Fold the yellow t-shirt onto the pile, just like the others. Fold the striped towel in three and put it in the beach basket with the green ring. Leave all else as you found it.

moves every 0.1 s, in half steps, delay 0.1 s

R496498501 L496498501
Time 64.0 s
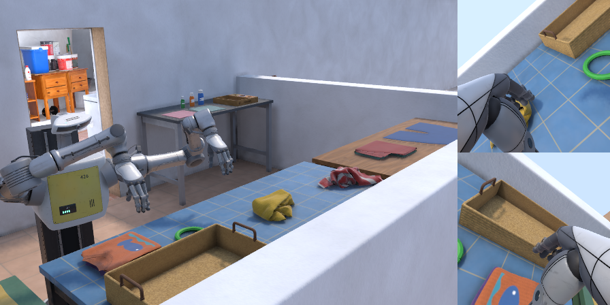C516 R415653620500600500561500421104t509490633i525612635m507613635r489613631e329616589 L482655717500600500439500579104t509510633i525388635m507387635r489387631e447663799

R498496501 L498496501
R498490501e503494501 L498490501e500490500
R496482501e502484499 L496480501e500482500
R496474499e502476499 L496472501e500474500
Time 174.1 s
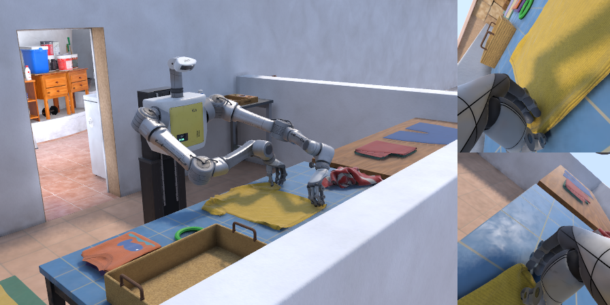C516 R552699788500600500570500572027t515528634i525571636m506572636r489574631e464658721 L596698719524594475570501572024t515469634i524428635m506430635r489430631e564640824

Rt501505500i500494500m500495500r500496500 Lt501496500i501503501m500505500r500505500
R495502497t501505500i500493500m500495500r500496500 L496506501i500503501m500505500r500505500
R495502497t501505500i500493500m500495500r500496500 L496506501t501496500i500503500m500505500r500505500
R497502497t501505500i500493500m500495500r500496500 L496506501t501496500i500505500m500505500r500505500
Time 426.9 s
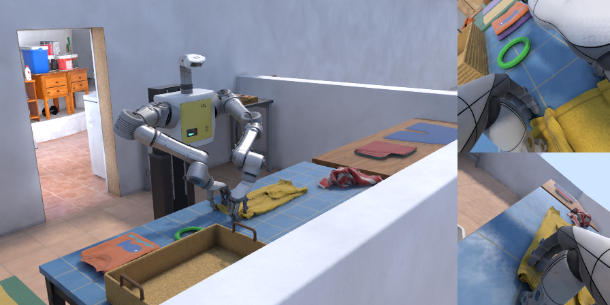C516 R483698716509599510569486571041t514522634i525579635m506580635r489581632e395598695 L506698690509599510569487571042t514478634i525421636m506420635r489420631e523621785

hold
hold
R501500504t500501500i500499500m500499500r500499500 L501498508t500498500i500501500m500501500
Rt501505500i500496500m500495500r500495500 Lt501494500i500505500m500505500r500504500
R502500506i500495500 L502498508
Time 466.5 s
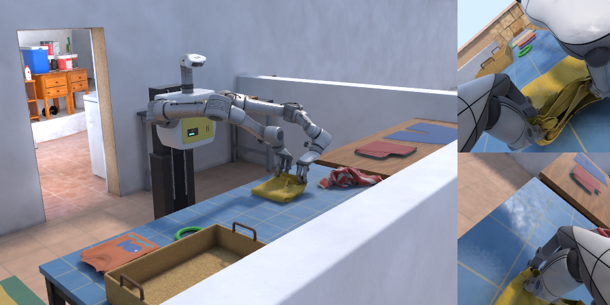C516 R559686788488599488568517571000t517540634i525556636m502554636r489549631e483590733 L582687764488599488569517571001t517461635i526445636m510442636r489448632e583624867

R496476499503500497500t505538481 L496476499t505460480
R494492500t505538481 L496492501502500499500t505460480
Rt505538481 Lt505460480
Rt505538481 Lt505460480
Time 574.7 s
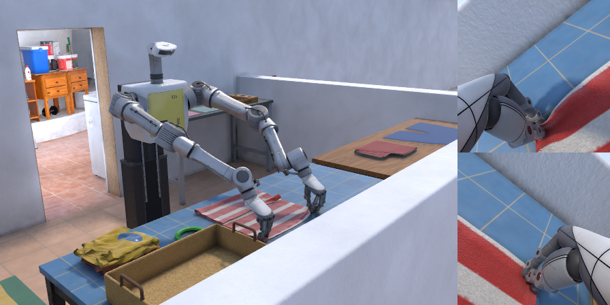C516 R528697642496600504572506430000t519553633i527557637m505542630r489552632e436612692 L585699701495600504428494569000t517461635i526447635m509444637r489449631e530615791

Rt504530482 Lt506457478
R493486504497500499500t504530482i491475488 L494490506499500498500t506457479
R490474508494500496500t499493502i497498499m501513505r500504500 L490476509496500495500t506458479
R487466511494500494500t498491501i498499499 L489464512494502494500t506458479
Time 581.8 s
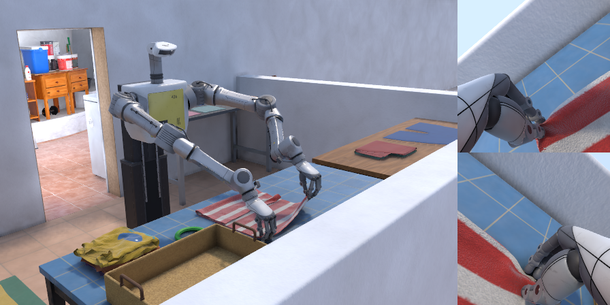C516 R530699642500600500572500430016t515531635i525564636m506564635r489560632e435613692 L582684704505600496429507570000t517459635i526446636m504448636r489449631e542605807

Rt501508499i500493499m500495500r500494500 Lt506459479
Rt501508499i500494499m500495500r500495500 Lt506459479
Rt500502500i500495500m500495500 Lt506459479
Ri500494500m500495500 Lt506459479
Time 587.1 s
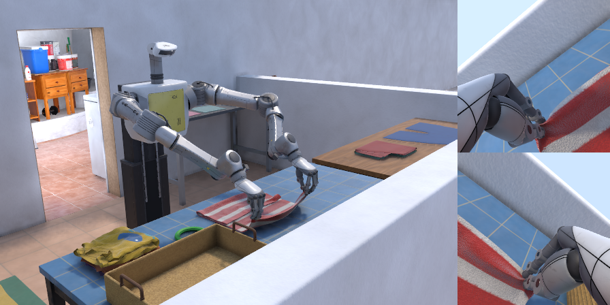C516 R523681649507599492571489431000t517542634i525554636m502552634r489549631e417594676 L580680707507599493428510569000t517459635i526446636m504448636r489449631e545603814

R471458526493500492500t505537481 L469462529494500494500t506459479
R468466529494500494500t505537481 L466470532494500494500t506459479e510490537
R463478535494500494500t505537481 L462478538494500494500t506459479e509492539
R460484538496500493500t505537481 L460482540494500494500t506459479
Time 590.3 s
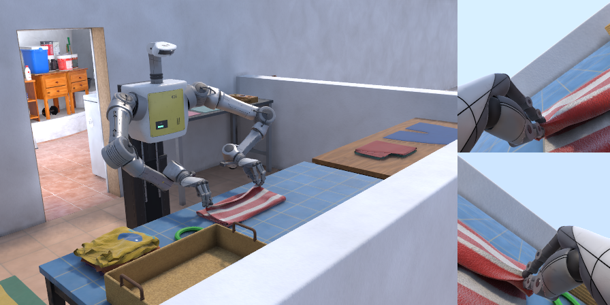C516 R472688697541582460559443443000t517543634i525554636m502552634r489549631e388622671 L530688756541582460441557557000t517459635i526446636m504447636r489449631e542629856

Rt505537481 L495506504t505460479
Rt505537481 Lt505460479
Rt505537481 Lt505460479
Rt505537481 Lt505460479
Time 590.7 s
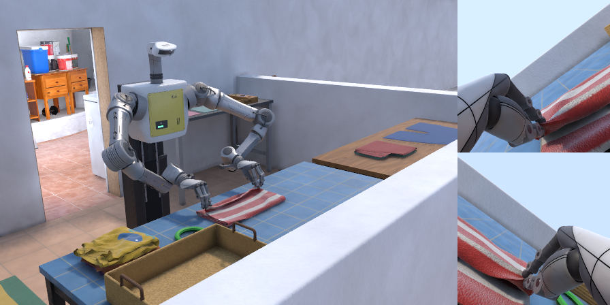C516 R472690698543581459558441444000t517543634i525554636m502552634r489549631e387624672 L529690757543581459442559556000t517459635i526446636m504447636r489449631e541632857

Rt505537481 Lt505460479
Rt505537481 Lt505460479
Rt505537481 L499498498t505460479
R500500500t505537481 Lt505460479
Rt505537481 Lt505460479
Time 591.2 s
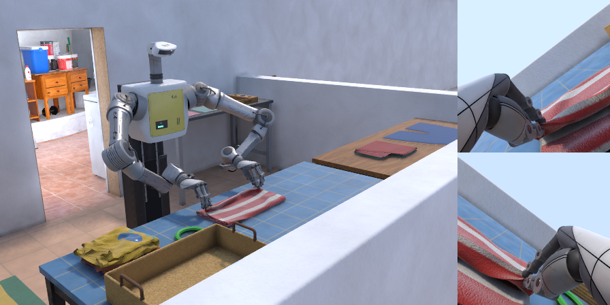C516 R472690698543581459558441444000t517543634i525554636m502552634r489549631e387624672 L529690756543581459442559556000t517459635i526446636m504447636r489449631e541632857

Rt505537481 Lt505460479
Rt505537481 Lt505460479
Rt505537481 Lt505460479
R497498503t505537481e506496500 L497498503t505460479
R494498506t505537481e506498500 L494498506t505460479
R492498507t505537481 L489498510t505460479
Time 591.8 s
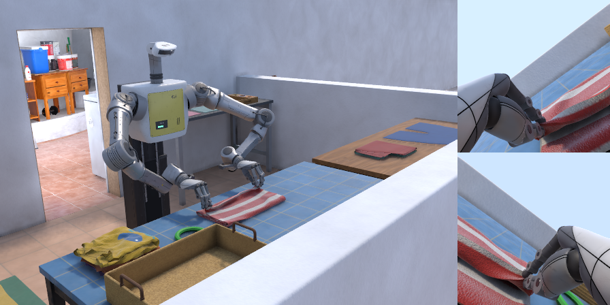C516 R472690698543581459558441444000t517543634i525554636m502552634r489549631e388624672 L529690756542581459442559556000t517459635i526446636m504447636r489449631e541632857

R490498508t505537481 L487498513t505460479
R490498508t505537481 L487498513t505460479e501498502
R490498509t505537481 L487500513t505460479
R490498509t505537481 L489500512t505460479
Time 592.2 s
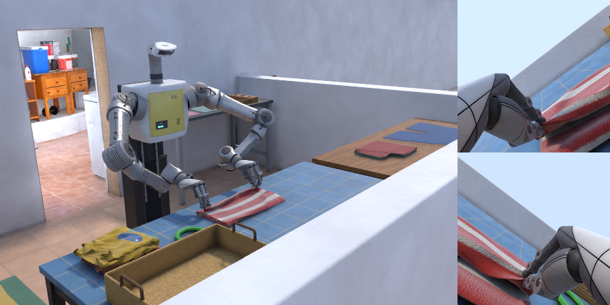C516 R470690699543581459558441444000t517543634i525554636m502552634r489549631e388625672 L526690759543581459442559556000t517458635i526446636m504447636r489449631e541632858

Rt505537481 Lt505460479
Rt505537481 Lt505460479
Rt505537481 Lt505460479
Rt505537481 Lt505460479
Rt504535482i494478489m503491495r500503501 Lt505461480i493522489m501511494r500499500
Rt502522490i497489495m504498498r500505500 L496498501t503475489i496510496m502502497r500495500
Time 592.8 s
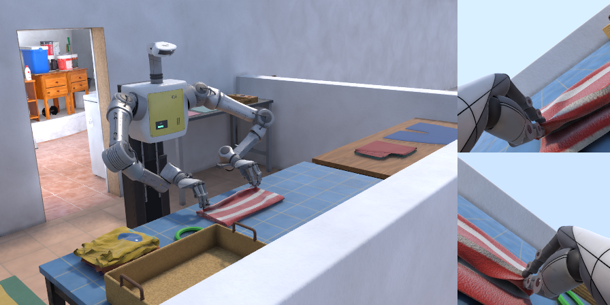C516 R469690700543581459558441444000t517543634i525554636m502552634r489549631e387625672 L525690760542581459442559556000t517459635i526446636m504447636r489449631e540633858

Rt499501497i499506499m502509500r500515501 Lt500497497i499495499m502490500r500485501
Rt498488500i500514500m502513500r500518501 Lt498511499i499487500m503483501r500480502
Rt498485501i500518501m501515500r500512500 Lt498515500i499485500m502485500r500487500
Rt498486502i499513500m501512501r500509500 Lt497515501i498488498m502486500r500493500
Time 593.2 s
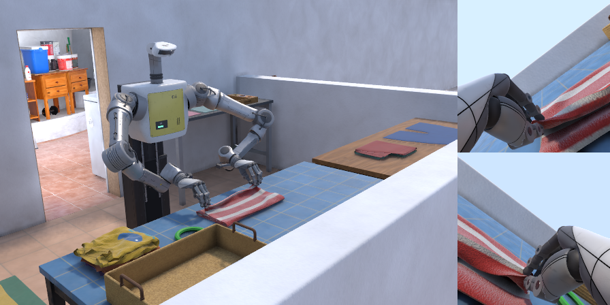C516 R469690700543581459558441444003t517542633i525561636m506560634r489562632e387625672 L525690760543581459442559556004t517458633i526438636m505439635r489436632e540633858

Rt499495500i499504499m500506500 Lt499506501i499495499m501495500
Rt500499500i499498499m500501500 Lt500500501i500500499m500499500r500498500
Rt500501500 Lt500498500m500502500
R496498501t500501500
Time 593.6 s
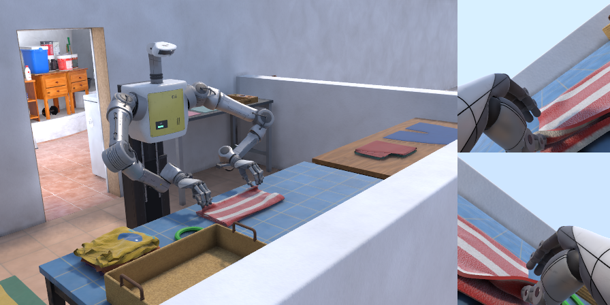C516 R469690700543581459558441444026t515529634i524572635m506571635r489571632e387625672 L525690760542581459442559556028t515471635i524428635m507428635r489429632e540633858

Li500501500
L498496501
R499496503 L496496501
hold
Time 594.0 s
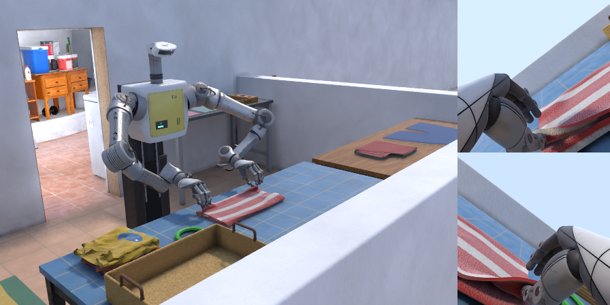C516 R469690700543581459558441444024t515530634i524571636m507571635r489571632e387625672 L525690760542581459442559556025t515470634i525429635m507429635r489429631e540633858

L497498503
R496498501
hold
hold
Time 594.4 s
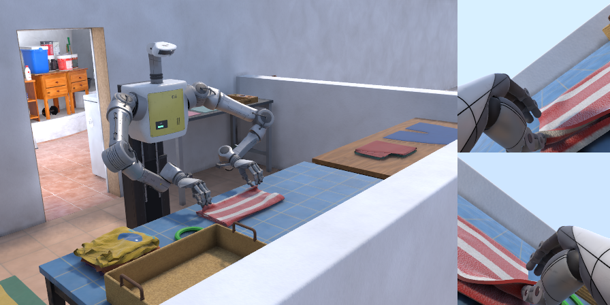C516 R469689701543581459558441444024t515530634i524571636m507571635r489571632e387625672 L525690760542581459442559556024t515470634i525429635m507429635r489429631e540633858

R494498506501502504500 L494498506503502503500
R487500513504502507500 L489498510506502504500
R484500516506500506500 L485498513506500506500
R482500516506500506500e499492496 L485498513506500506500
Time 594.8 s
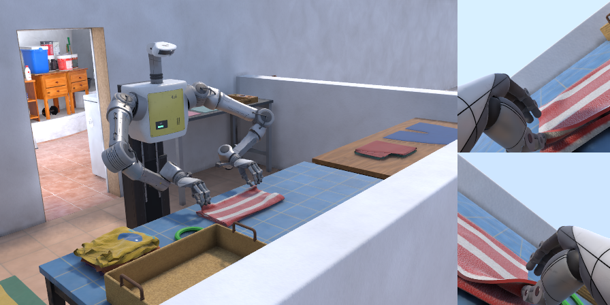C516 R467689702540582460559443442024t515530634i524571636m507571635r489571632e387626672 L524689761541582460441557558024t515470634i525429635m507429635r489429631e540632859

R483498514506500506500 L485498511506500506500
R486498515506500506500 L487500513506500506500
R485500513506500506500 L487500513506500506500
R484500516507500508500 L485498513507500508500e506488500
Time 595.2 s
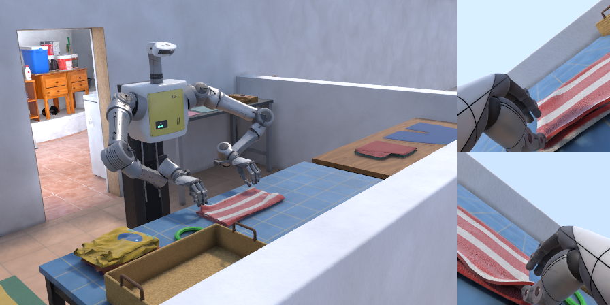C516 R464690705536586464561449440024t515530634i524571636m507571635r489571632e386625672 L521690764537586464438551560024t515470634i525429635m507429635r489429631e540631861

R484498516510500511500 L485496513510500511500
R484498516515500514500 L485496513515500514500
R483498514516500516500e495478491 L483498514516500516500
R485494511516500516500e499470490 L485494513516500516500
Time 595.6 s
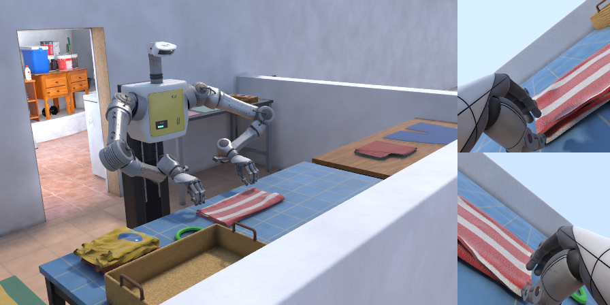C516 R461690708529591471565459436024t515530634i524571636m507571635r489571632e385624671 L518690767529591471435541564024t515470634i525429635m507429635r489429631e542628861

R492476507516500516500 L492476507516500516500
R498460501513500515500 L498458501515500514500
R500452500513500515500 L499452498513500515500e518448492
R501450497513500515500 L501452497513500515500e518444490
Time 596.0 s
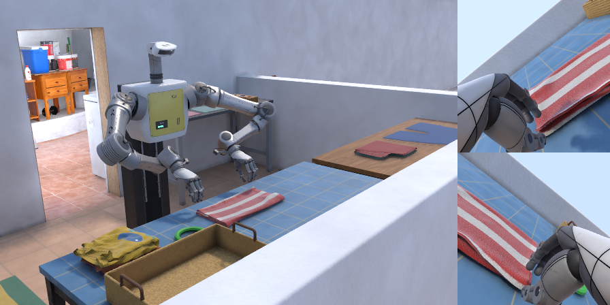C516 R459687710519596481569473433024t515530634i524571636m507571635r489571632e384616669 L516687769519596481431527567024t515470634i525429635m507429635r489429631e544622861

R508448493515500514500 L506450494515500514500e519436488
R513448487516500516500 L513448487516500516500e520416479
R515446482516500518500 L515444482518502517500e523370461
R519438479519500521500 L521438481521500520500
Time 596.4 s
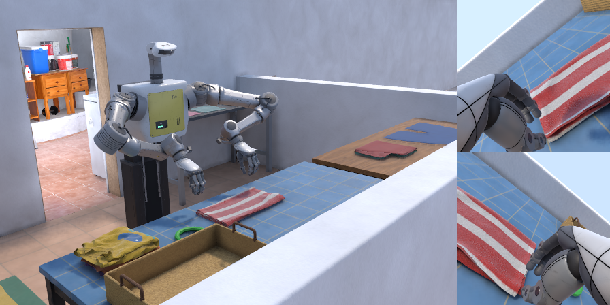C516 R460676709507599492571490430024t515530634i524571636m507571635r489571632e383602666 L517676768507599492429510570024t515470634i525429635m507429635r489429631e548608858

R520432479523500524500 L523430480523498524500
R520428479525500526500 L521428481525498526500e500390479
R520434483521500520500 L517434482521500520500e493402473
R510460491512500511500 L507460489512500511500
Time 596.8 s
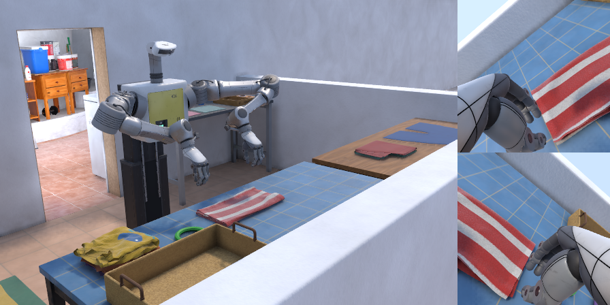C516 R463664705492599506571510431024t515530634i524571636m507571635r489571632e383582665 L521664764492599507429490569024t515470634i525429635m507429635r489429631e550582852

L501486497504500505500
R498498501
Re507494502
hold
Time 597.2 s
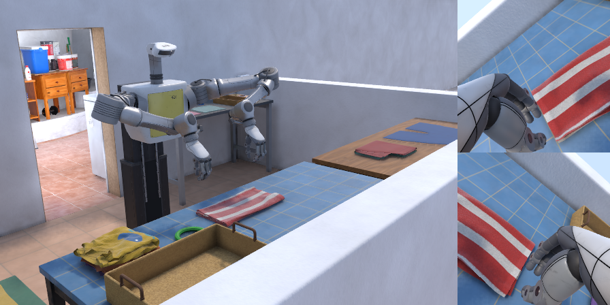C516 R465657704485598514570521432024t515530634i524571636m507571635r489571632e383576666 L522657762485598514430479568024t515470634i525429635m507429635r489429631e549575851

hold
hold
R497516505491500492500t500499500i500501500m500501500r500501500 L492518501492500490500t500501500i500499500m500499500r500499500
R497534511484500484500t499496500i500505500m500505500r500504500 L488536502484500482500t499504500i500495500m500495500r500495500
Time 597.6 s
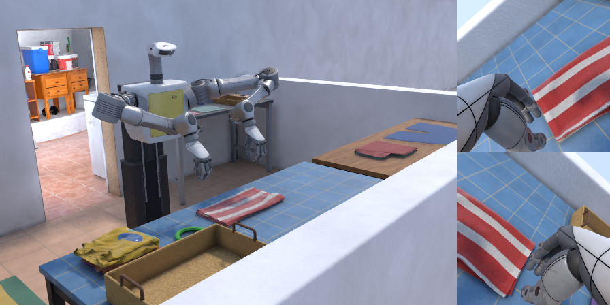C516 R465657704485598514570520432024t515530634i524571636m507571635r489571632e383575666 L522657763485598514430479568024t515470634i525429635m507429635r489429631e549575851

R499544515481500481500t499492500i500508500m500508500r500508500 L485544501481500479500t499508500i500492500m500492500r500492500
R499544515481500479500t498490500i500510500m500510500r500510500 L485544501481500479500t498510500i500490500m500490500r500490500
R499544515481500479500t498489500i500511500m500511500r500511500 L485542501481500479500t498511499i500489500m500489500r500489500
R498544513481500479500t498490500i500510500m500510500r500510500 L484544501481500481500t498510499i500490500m500490500r500490500
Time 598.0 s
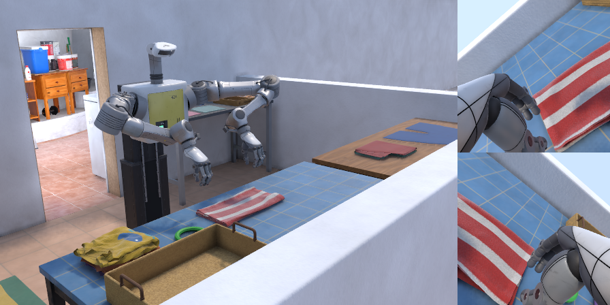C516 R466666706498600501572502430039t514523634i524578636m507578635r489579632e385588665 L521666762499600502428498570039t514477634i525422635m507421635r488421631e550588850

R498544513481500479500e515572508 L484544501481500481500t499507500e497574490
R498546513481500479500e516570510 L485544501481500479500e494572489
R498546513481500479500e517572513 L487544500479500480500e488574489
R498546513481500481500 L485546501479500480500e487572487
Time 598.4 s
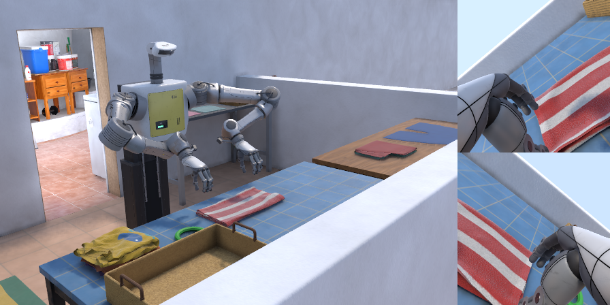C516 R467675708513598487570481432058t512514634i525588636m507588635r489589632e389603667 L519675761514598487430519569059t512487634i525412635m507412635r488411631e549603849

R498546513481500481500 L485546501481500479500e486572488
R500544513483500480500 L487544500483500480500
R500538506489500487500 L493540498490500489500
R501534502 L499534498
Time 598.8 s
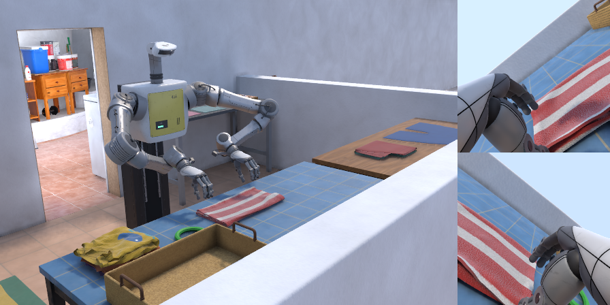C516 R468685710527593473566462435059t512513634i525588636m507588635r489589632e392618671 L517684760528592474434538565059t512487634i525412635m507411635r488411631e546619847

R501530497 L501530497
R501530497e506510504 L501528497e496512493
R501528497 L501528497e496512493
R501526497 L501526497e496512495
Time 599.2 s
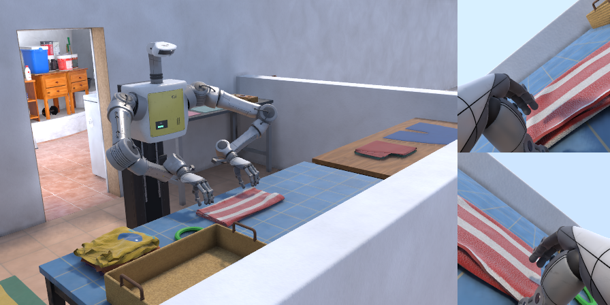C516 R468692709529591472565460436059t512513634i525588636m507588635r489589632e392623672 L517692760529591472435540564059t512487634i525412635m507411635r488411631e545624846

R499516498 L500516500e497508497
Le499500498
hold
hold
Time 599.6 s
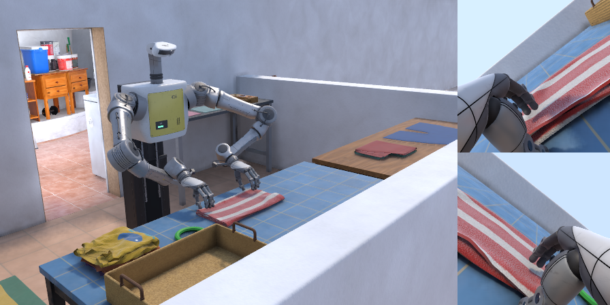C516 R469695709529591472565460436058t513514634i525588636m507588635r489589632e392625673 L517695759529592472434540564059t512487634i525412635m507411635r488411631e544625845

Rt500499500
L500500500497500499500
R502502499504500505500 L502502499503500503500
R505504496510500511500t500498500 L505504496510500511500
R506506494516500518500 L508506493516500518500
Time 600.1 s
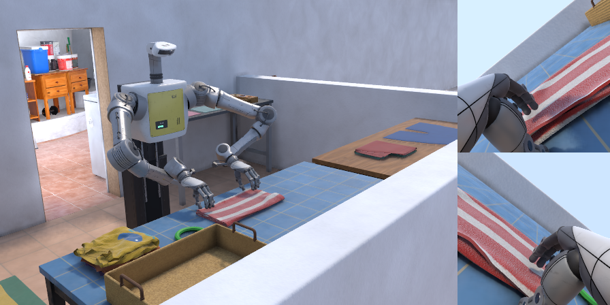C516 R468696709528592472566460436058t513514634i525588636m507588635r489589632e392624673 L517695759529592472434540564059t513486634i525412635m507411635r488411631e544625845

R508508491519500519500 L508508491519500519500e513464487
R506506494513500515500 L504506494513500515500t500501499
R501504497506498506500t500498500 L501504497506500506500
Lt500501500
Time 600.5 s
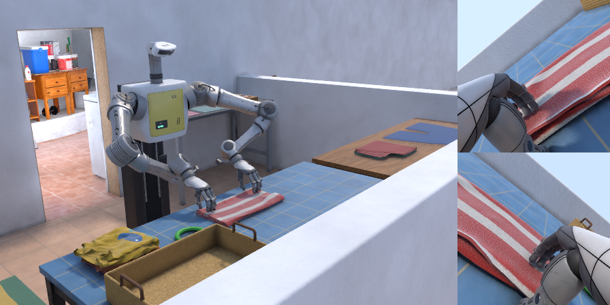C516 R470697708516597484570477432059t512513634i525588636m507588635r489589632e392619671 L518697758517597483430524568059t512487634i525412635m507411635r488411631e546619844

R498500501
hold
Rt500503500i500497500m500497500r500496500 Lt501496500i500503500m500503500r500504500
Rt501505500i500495500m500495500r500495500 L500500500t501495500i500505500m500505500r500505500
R500500500r500495500 Lm500505500r500505500
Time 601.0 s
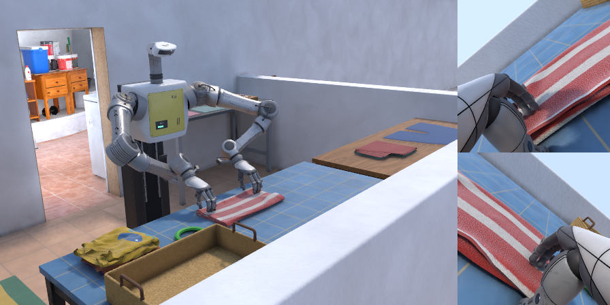C516 R470697708515598486571479432059t512513634i524588636m507588635r489588632e392618671 L519697758515598485430521568059t512487634i525412635m507412635r488412631e546618844

Rt501505500i500495500m500495500r500495500 Lt501495500i500505500m500505500r500505500
Rt501504500i500495500m500495500r500494500 Li500504500m500505500r500505500
R498500501t501504500i500495500m500495500r500494500 Lt501496500i500504500m500505500r500505500
Rt501504500i500495500m500495500r500494500 Li500504500m500505500r500505500
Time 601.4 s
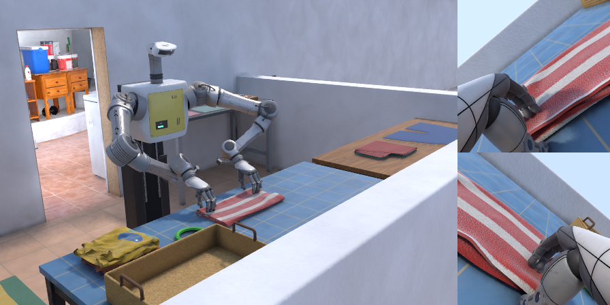C516 R470697708515598485571479432047t513518634i524581636m507582635r489581632e392618671 L519697758515598485430522568046t513481634i525419635m507418635r489419632e546618844

Rt501504500i500494500m500495500r500494500 Lt500497500i500504500m500505500r500505500
Rt501504500i500494500m500495500r500494500 Lt500497500i500504500m500505500r500505500
Rt501504500i500494500m500495500r500494500 Lt500497500i500504500m500505500r500505500
Rt501504500i500494500m500495500r500494500 Lt500497500i500504500m500505500r500505500
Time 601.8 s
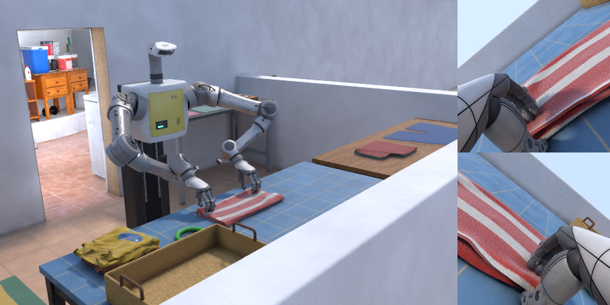C516 R470698708515598485571479432037t514523634i525575636m507576635r489573632e392619671 L519697758516598485430522568038t514478634i525423635m507424635r489425632e546618844

Ri500494500m500495500r500494500 Lt500497501i500504501m500505500r500506500
Rt501504501i500493500m500495500r500494499 Lt501496501i500504501m500506500r500506500
Ri500493500m500495500r500494499 Lt501496500i500505500m500506500r500506500
Rt501505500i500493499m500495500r500494500 Lt501494500i500507500m500506500r500506500
